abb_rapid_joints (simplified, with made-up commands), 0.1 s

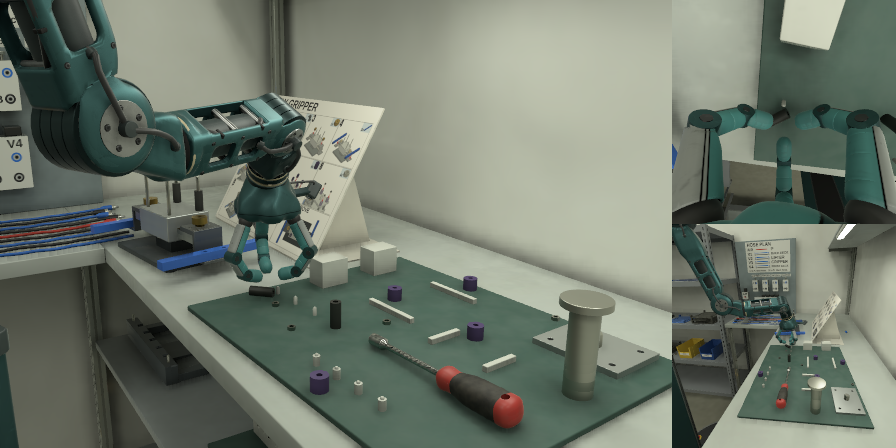R joints 23 11 81 32 -68 124, 476 -106 37, 0 0 -100, -88 -47 0, 29, tips 0 -23 137, 19 11 136, -20 11 136. Torso joints 845. Base. Camera -393 -400 361, 94 21 -26, 22 -98 0
MoveAbsJ [22.6,11.1,81.5,32.2,-68.3,123.8], v10, fine, tool0;
g_MoveTo 28.6;
Set_thumb [0.0,-22.8,136.5];
Set_index [19.4,11.2,136.5];
Set_middle [-19.6,11.3,136.5];
Set_torso [845.2];
Set_base [0.0,0.0,0.0];

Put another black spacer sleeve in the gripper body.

MoveAbsJ [22.6,11.1,80.8,32.4,-67.7,123.4], v30, fine, tool0;
g_MoveTo 28.4;
Set_thumb [0.0,-22.6,136.5];
Set_index [19.2,11.4,136.6];
Set_middle [-20.2,11.9,136.2];
